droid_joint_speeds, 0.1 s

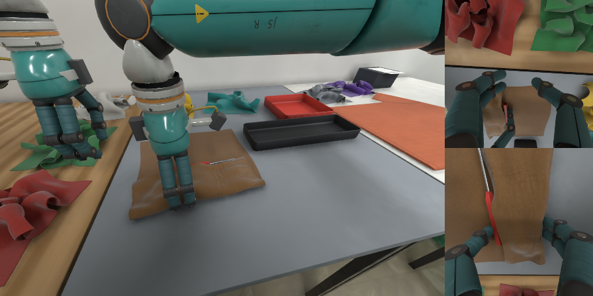R joints 75 25 -71 93 -111 89 78, 401 15 18, -1 0 -100, -100 -5 1, 80, tips 0 -51 146, 12 46 147, -12 46 146. L joints 88 54 -85 97 -90 74 61, 474 162 77, 0 0 -100, 100 0 0, 42, tips 0 30 145, 12 -29 147, -12 -29 147. Torso joints 480. Base. Head -12 38. Camera 193 -18 247, 77 -17 -61, -21 -98 0

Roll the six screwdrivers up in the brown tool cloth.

[0.00, 0.01, 0.00, 0.05, 0.00, 0.01, 0.03, 0.48, 0.000, 0.046, 0.000, 0.000, 0.021, 0.000, 0.000, 0.021, 0.001, 0.00, 0.00, 0.00, 0.00, 0.00, 0.00, 0.00, 0.67, 0.000, 0.000, 0.000, 0.000, 0.000, 0.000, 0.000, 0.000, 0.000, 0.000, 0.000, 0.000, 0.00, 0.00, 0.00]
